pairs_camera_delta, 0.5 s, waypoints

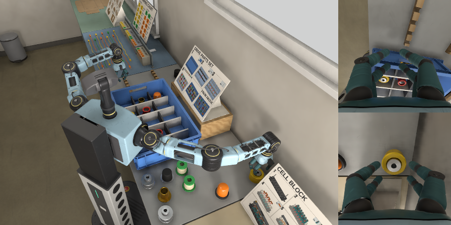R 474 290 1337, 1 72 70, 92 -28 27, 57, tips 19 -37 131, 19 37 131, -19 37 131, -19 -37 131. L -335 -240 1767, 1 72 69, 84 -39 38, 19, tips 19 17 131, 19 -18 131, -19 -17 131, -19 18 131. Base. Camera 1241, -1 -72 -69

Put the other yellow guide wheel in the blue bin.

R: position x=-2 y=+39 z=+32 grip=+22 thumb thumb_x=+0 thumb_y=-11 thumb_z=+0 index index_x=+0 index_y=+11 index_z=+0 middle middle_x=+0 middle_y=+11 middle_z=+0 ring ring_x=+0 ring_y=-10 ring_z=+0 | L: rotation rx=-0.1 ry=+0.0 rz=+0.0 | base forward=+0 left=+0 turn_left=+0.0
